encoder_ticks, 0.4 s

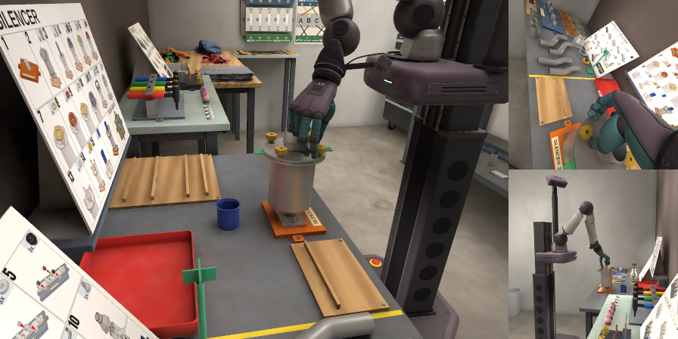R joints 19 51 54 132 -140 28 100, 373 232 198, 0 0 -100, 66 75 0, 32, tips 3 21 124, 24 68 125, 6 67 125, -10 40 66, -21 39 59. Torso joints 783. Base. Camera 599 895 469, -13 -90 -42, -99 14 2
2265,2623,2664,3548,455,2362,3189,32,3,21,124,24,68,125,6,67,125,-10,40,66,-21,39,59,783,0,0,2048

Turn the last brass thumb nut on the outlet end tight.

2353,2614,2661,3575,395,2318,3187,27,17,26,124,24,68,125,6,68,125,-10,40,66,-21,39,59,784,0,1,2050
